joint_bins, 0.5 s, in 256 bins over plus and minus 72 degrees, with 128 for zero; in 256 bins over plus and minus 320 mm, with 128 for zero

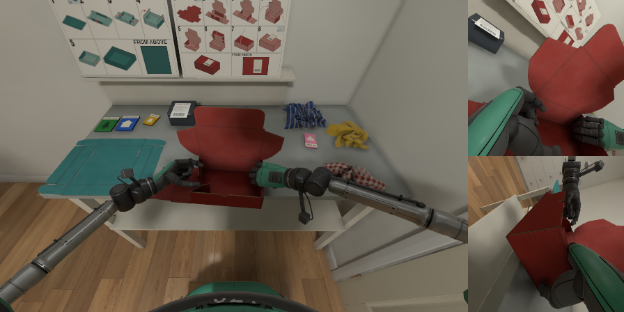R joints 41 55 -72 106 61 -17 -52, 469 -96 823, 60 9 -80, 3 99 13, 7, tips 13 39 123, 21 62 124, 4 60 124, -12 61 121, -27 63 110. L joints 4 42 -25 92 136 -33 -20, 452 119 880, -3 -98 -19, -100 3 -1, 40, tips 13 -9 124, 14 -85 125, 6 -43 74, -10 -40 67, -21 -40 59. Torso joints 309. Base. Head 0 45. Camera 104 0 1363, 66 0 -75, 0 -100 0

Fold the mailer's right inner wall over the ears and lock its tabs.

128 128 128 128 128 128 128 0 128 128 128 128 128 128 128 128 128 128 128 128 128 128 128 130 128 129 126 128 126 128 119 129 128 128 128 128 128 128 128 128 128 128 128 128 128 128 128 128 128 128 128 128
